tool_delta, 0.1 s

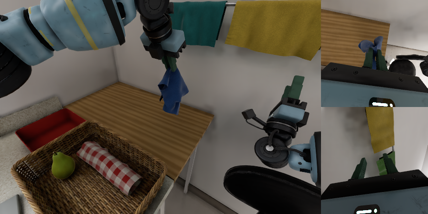R 385 186 374, 45 -61 65, -35 -79 -50, 47. L 34 157 454, 29 85 44, 80 4 -59, 11. Base. Head 10 35. Camera 1391, 0 57 82, 100 0 0

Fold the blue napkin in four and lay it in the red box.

R500499500500500500500 L500500490500501500496 E500499
